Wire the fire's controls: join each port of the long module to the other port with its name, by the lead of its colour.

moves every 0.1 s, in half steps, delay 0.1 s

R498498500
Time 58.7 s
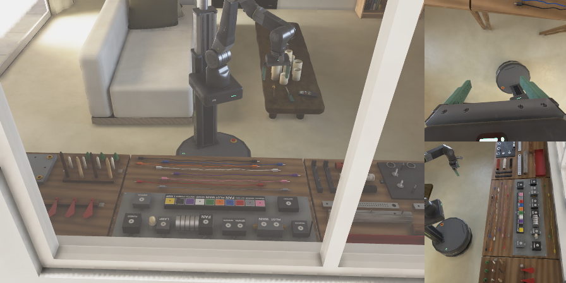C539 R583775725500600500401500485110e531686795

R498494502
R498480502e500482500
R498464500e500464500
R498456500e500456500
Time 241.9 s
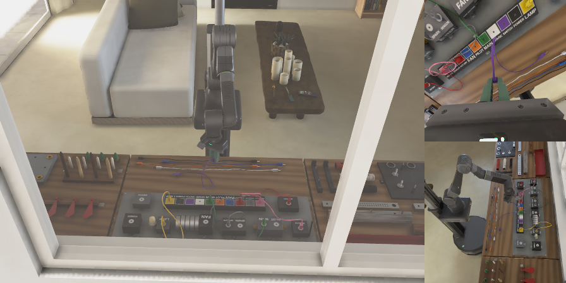C539 R502807599502600503413500550011e513692670

R392502476478472510500
R394504475477472508500
R394506475477472508500
R396508475475472507500
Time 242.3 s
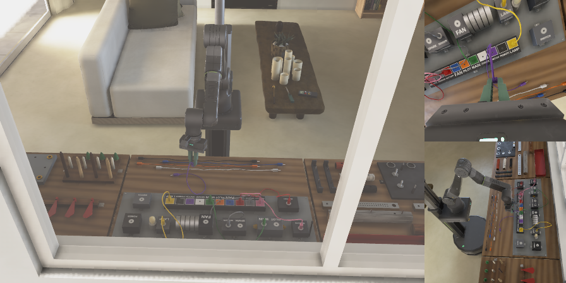C539 R478807593496599486404501530011e503692670

R397510475475474507500
R397516475476474504500
R400520476478472502500
R402524476476472501500
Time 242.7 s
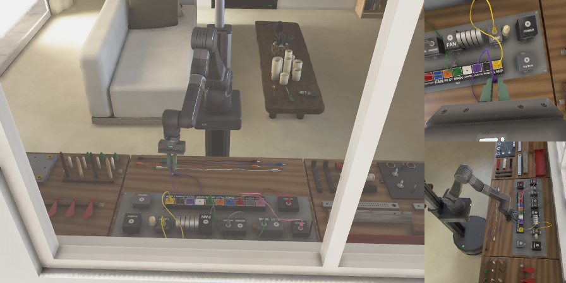C539 R455810587497595468400500509011e491695668

R406532477476474501500
R413542480478474500500
R421552482479474498500
R436564486481478497500
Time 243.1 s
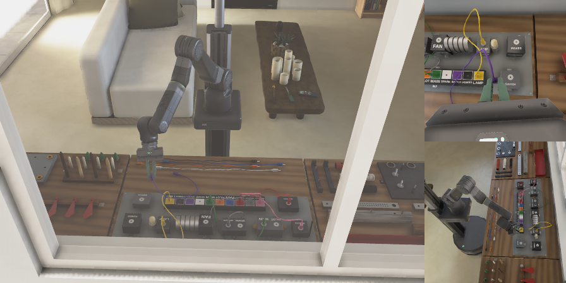C539 R434818581506588452401500489011e475704664

R453570489485484499500
R474558493492492500500
R489538498496496501500
R496516503
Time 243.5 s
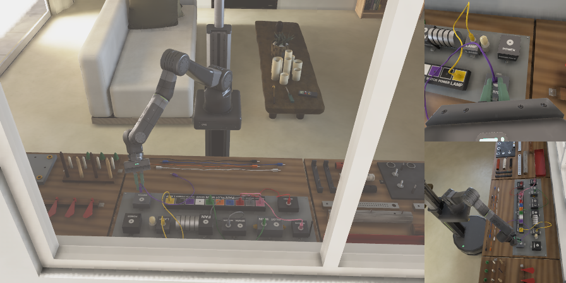C539 R423832578514582445403501477011e461718659

hold
R502498502
hold
hold
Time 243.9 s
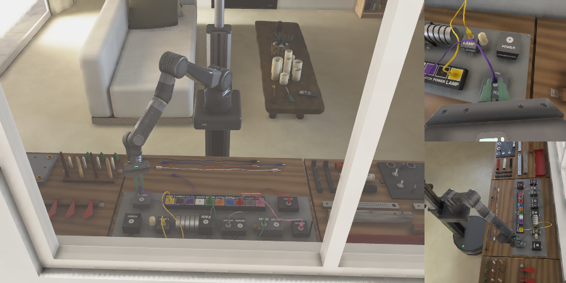C539 R422835578514582444403500476011e460719659

hold
hold
R504498501
hold
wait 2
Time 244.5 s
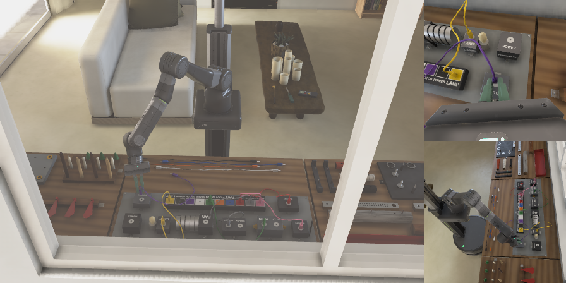C539 R422835578514582444403500476011e460719658

R503510504
R503522504
R500526502
R500522502
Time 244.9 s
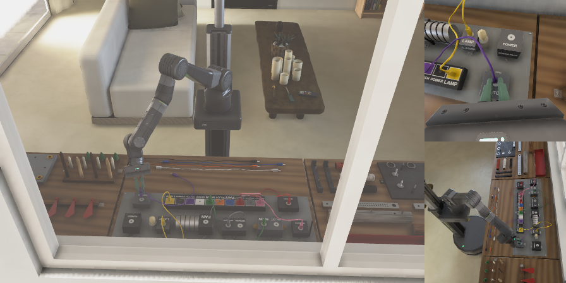C539 R423838578514582444403500476011e460721658

R502516502
R503514504
hold
hold
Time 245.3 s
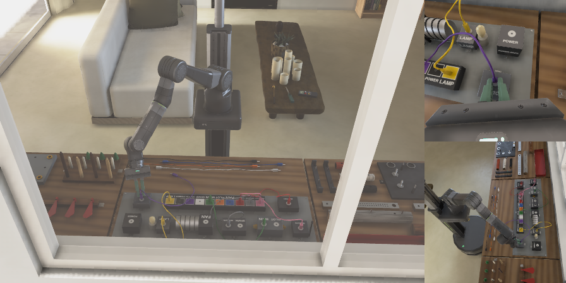C539 R422842578514582444403500476011e459723657

R502504502
hold
R502506502
R502514500
R504522497502502502500
R503528495504502501500
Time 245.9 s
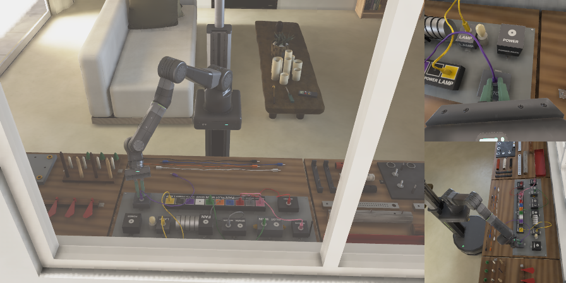C539 R422842578514582444403500476011e458724656

R503530493504500501500
R503532493
hold
hold
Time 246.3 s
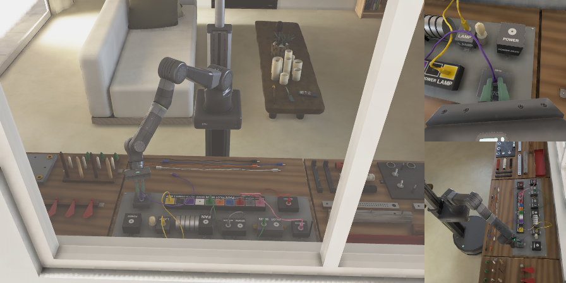C539 R422843578513582444403500476011e458725655

R502514498502500500500
R502498502
R502494502
R502494502500500500500
hold
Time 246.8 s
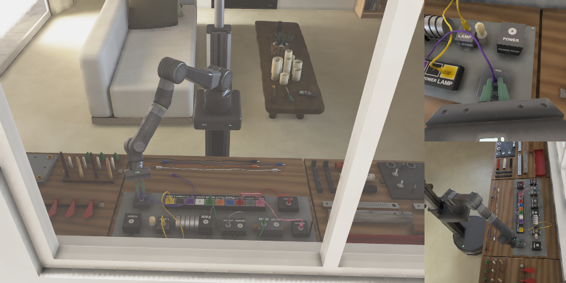C539 R422843578514582445403500476011e459724656

hold
R502494502498500500510
R502494502498500500508
hold
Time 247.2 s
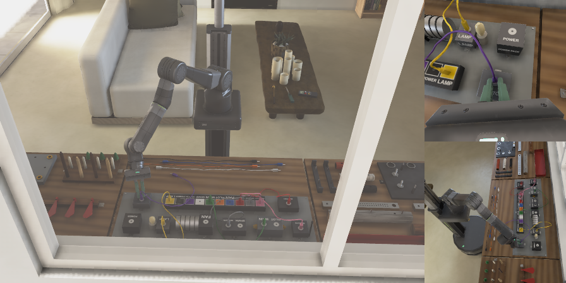C539 R422843578514582444403500476011e458724656

hold
hold
hold
hold
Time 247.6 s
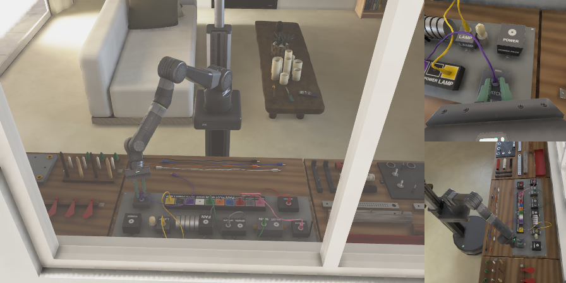C539 R423842578514582444403500476019e459724656

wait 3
R500484510
R497466519
R495442527502500502500
R495426529507498503500
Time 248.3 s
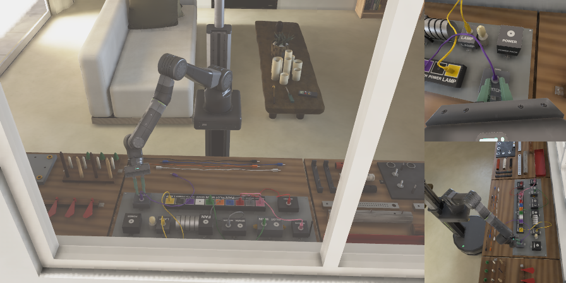C539 R422838581514582444403500476019e459721658

R497420527513492504500
R498422521519488504500
R502428512526486507500
R510436508529484511500
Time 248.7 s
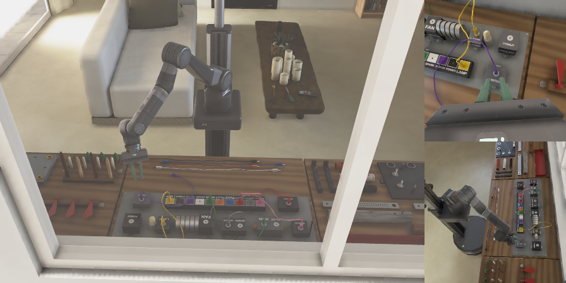C539 R421821586514588455405500470019e463711664

R521446514529482513500
R533452522529482513500
R542464529529484513500
R551478531529484513500
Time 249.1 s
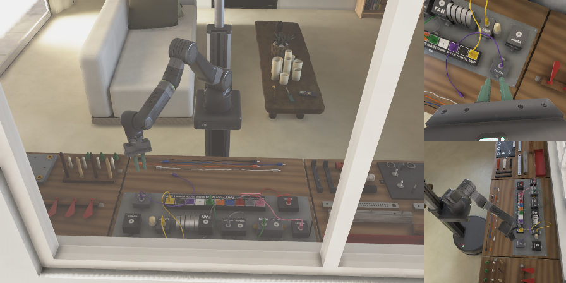C539 R426810589510597477409499458019e471706664

R555488534529482515500
R556494536529482515500
R556500536528482517500
R556504536526482518500
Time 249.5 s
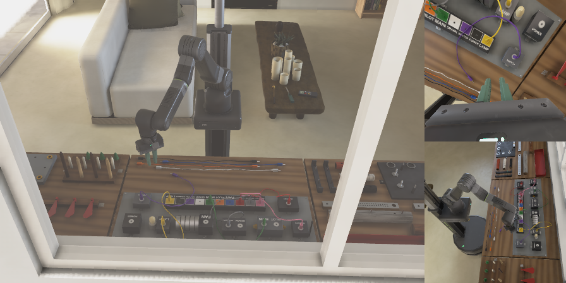C539 R437807597500600499416500446019e480702664

R558508536526484518500
R556510536526484519500
R555514534524482520500
R553516535524482520500
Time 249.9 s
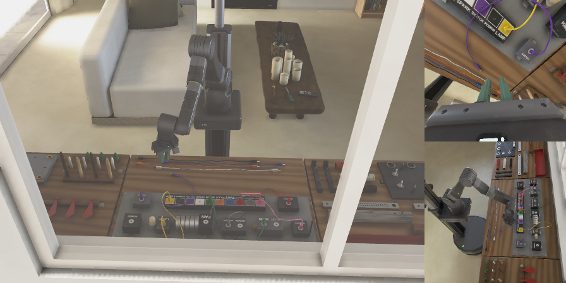C539 R449810604485597518424500435019e490700662

R551522535525482522500
R549528531523482524500
R546532530521484525500
R544538528521484523500
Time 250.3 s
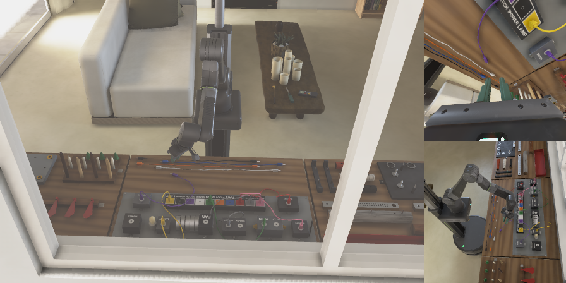C539 R460815611465588531433499425019e501702659

R538544527521482523500
R533550522519482525500
R528554519517484525500
R521558514517484525500
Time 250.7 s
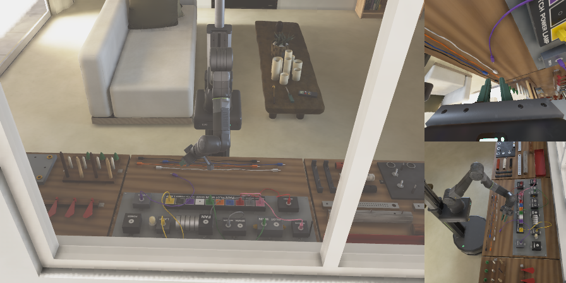C539 R468826616445575537444500417019e511709652

R514562512515484526500
R512562508512486522500
R507550507509490515500
R503534504503494507500
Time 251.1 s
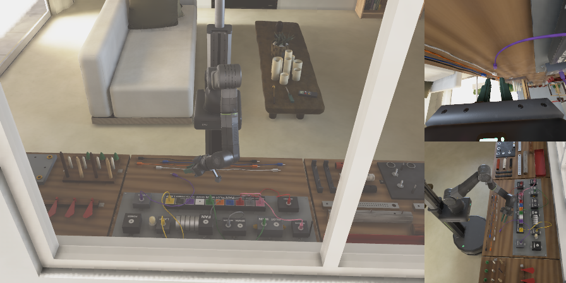C539 R471839618429559538453500412019e519723642

R500516502
R498504502500500500500
hold
hold
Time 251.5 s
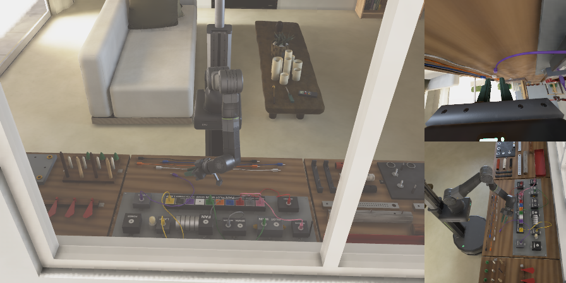C539 R471842619427557537455500411019e521728639

hold
R500500502
hold
R498502502
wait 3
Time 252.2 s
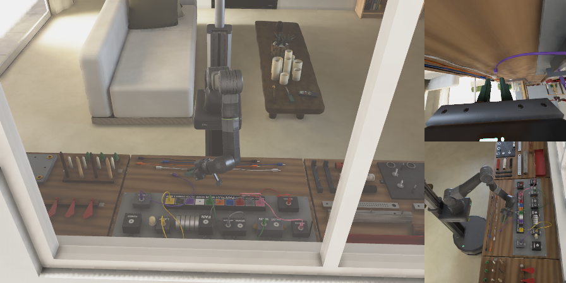C539 R471843619427557537455500411019e521728639

R485504509500502500500
R470508516500504500500
R455514523500506500500
R450518528500508500500
R449520530500508500500
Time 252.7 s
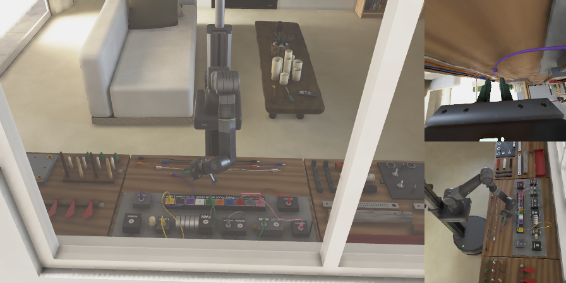C539 R465845621428557539452500412019e516729638

R454520527500506500500
R470524516500504500500
R489528506
R498522502
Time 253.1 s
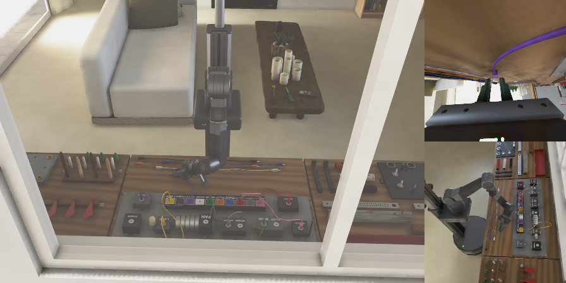C539 R456850626430557543448500415019e508733636

R500510502
R500504502
hold
R500500502500500500481
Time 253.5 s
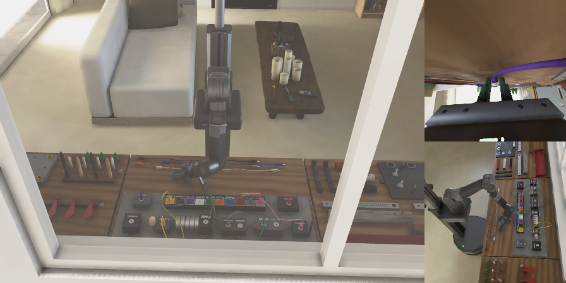C539 R456853626430557543448500415019e508736635

hold
hold
hold
hold
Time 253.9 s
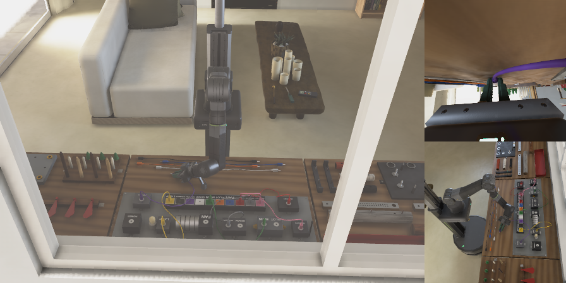C539 R456853626430557543448500415011e508736635

hold
R501486504498502498500
R500468502497502494500
R502446500491504487500
R504432497486508482500
R503426495483510477500
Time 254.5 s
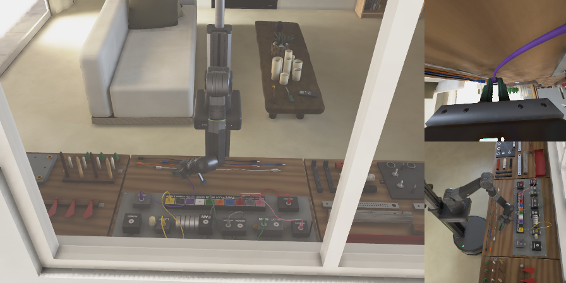C539 R456847626434562542447500416011e507728639

R504428491481512473500
R506430487480512471500
R509430482478512472500
R510432476476512472500
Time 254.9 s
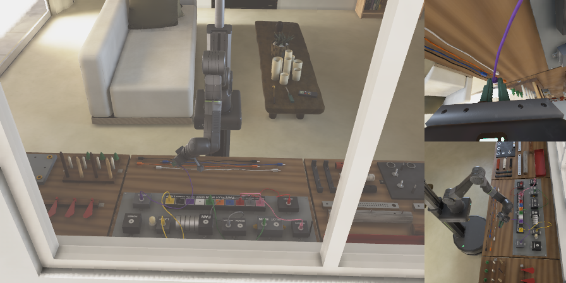C539 R457831624451579537440500420011e503710651

R513436471476512472500
R516442466477512474500
R519446460477512474500
R521454451477512474500
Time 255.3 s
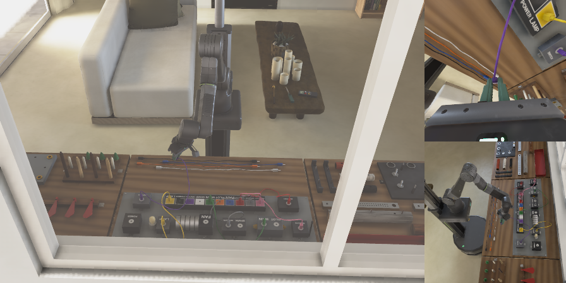C539 R460817617472593525433499426011e500698663

R522462447475512474500
R526472442473512477500
R525478440473512477500
R527488438473512477500
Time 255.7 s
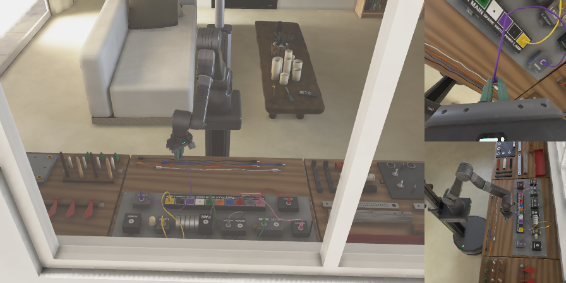C539 R464809605492599508426500433011e498694668

R528496436471510477500
R527508438471510477500
R526518442470512479500
R522530447470512479500
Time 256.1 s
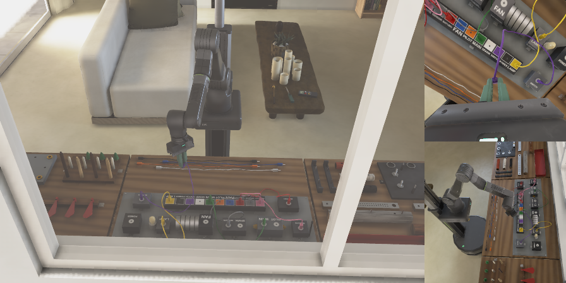C539 R470808591510599488421500439011e496695667

R522542453470512479500
R517554462470512479500
R513562473470512481500
R509572482475510486500
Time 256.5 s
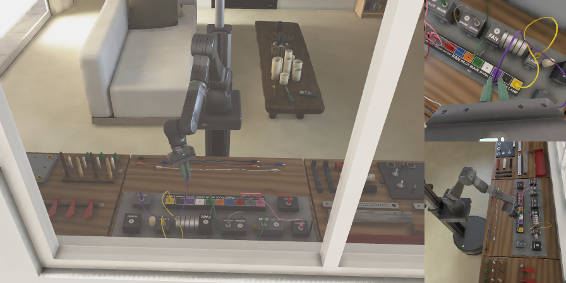C539 R475817580522591465415500447011e492700662

R506576489480508490500
R503564495489504494500
R502542500495500497500
R504520501
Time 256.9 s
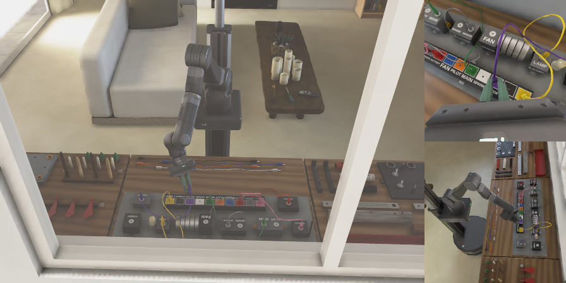C539 R476833577527582450412500452011e487708655

hold
hold
hold
hold
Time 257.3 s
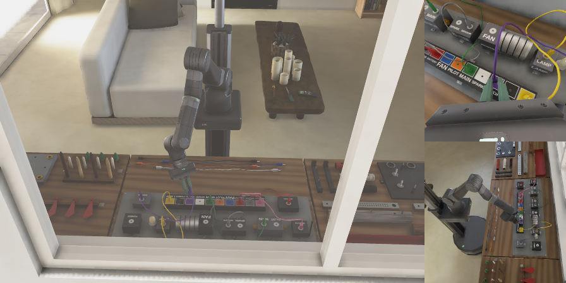C539 R477835577528582450412500452011e486710654

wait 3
R503510504
R503524504
R501526504
R500520502
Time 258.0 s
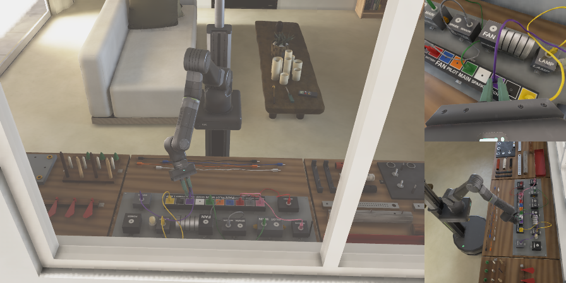C539 R477838577528582450413500452011e486712653

R500518502
R500516502
hold
hold
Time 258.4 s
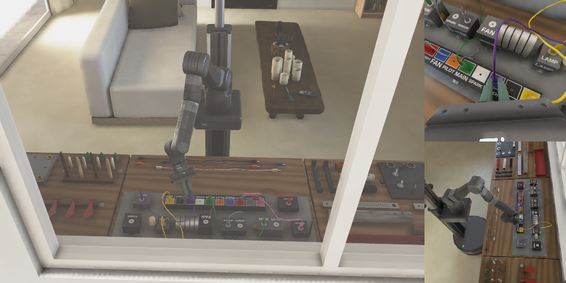C539 R477841577528581449412500452011e484714651

hold
R503506504500502502500
hold
hold
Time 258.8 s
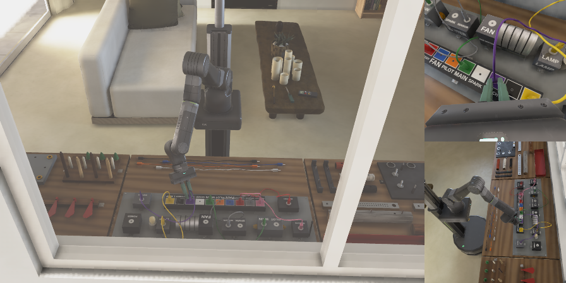C539 R477842577528582449412500452011e485714651

R502516502
R504526499504500501500
R504534497
R505542495505500503500
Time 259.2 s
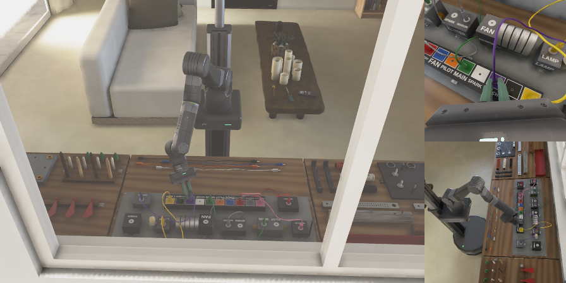C539 R477842577527582449412500452011e485715650

hold
R505532495
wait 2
R504514499502500502500
R500498502502500500500
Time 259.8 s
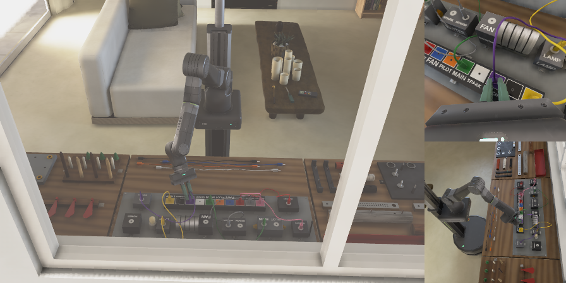C539 R477844577527582449412499452011e484716650

R500494502
R502494502500500500500
R502494502
hold
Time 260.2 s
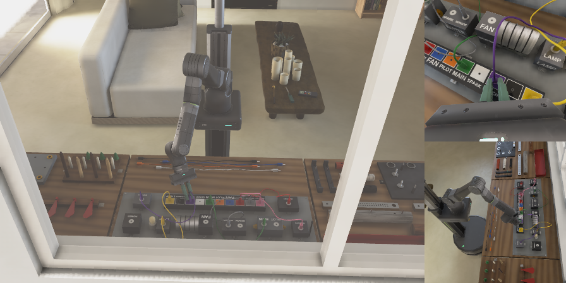C539 R477844577527582450412500452011e485715650

R502494502498500500510
R500494502498500500508
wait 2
R501496504
hold
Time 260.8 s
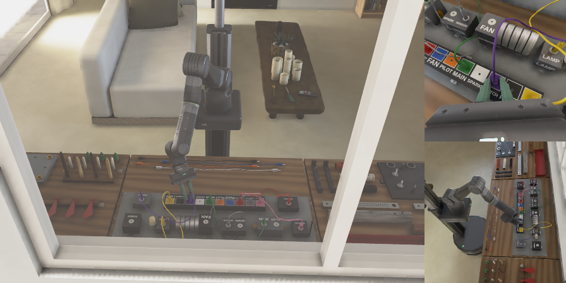C539 R477843577527582449412499452019e485715651

hold
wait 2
R498484509
R493466518
R489440527502498500500
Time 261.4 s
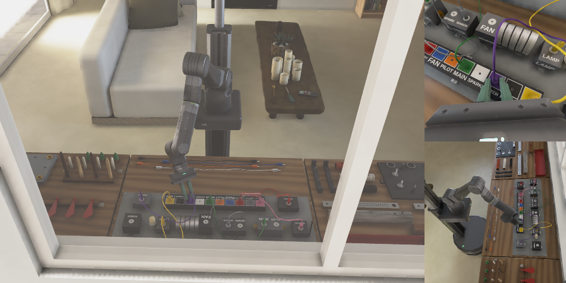C539 R476842577527582449412500452019e485714651

R488422531507496503500
R490418524512490508500
R495424517518486511500
R496432511523482516500
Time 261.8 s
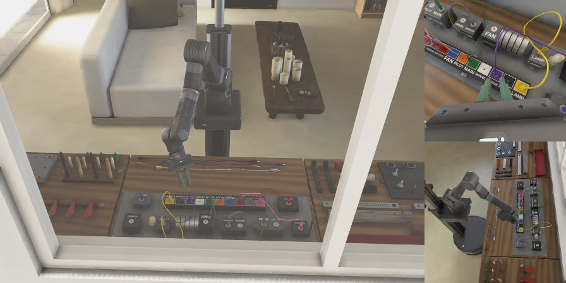C539 R474827583527585454414500449019e487703660

R496438513526480518500
R494444523526480519500
R488452535524478520500
R484466546525478522500
